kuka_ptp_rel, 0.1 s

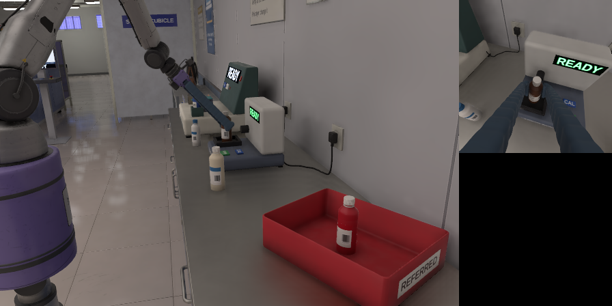R joints -28 36 118 -114 24 -37, 828 254 1035, 66 -7 -75, -11 -99 0, 42. Torso joints 255. Camera 132 -1185 1399, 42 85 -30, 89 -45 -4

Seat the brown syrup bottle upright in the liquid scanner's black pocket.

PTP_REL {A1 0.00, A2 0.05, A3 -0.08, A4 0.12, A5 -0.02, A6 -0.12}
GRIP(34.1)
